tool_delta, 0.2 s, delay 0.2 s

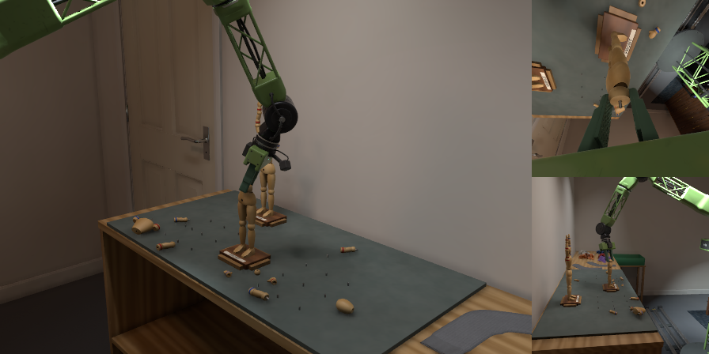R -55 428 1355, -39 91 12, -31 0 -95, 28. Base. Camera 1487, 0 28 96, 100 -1 0

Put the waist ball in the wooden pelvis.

R500500500500500500510 B500500500
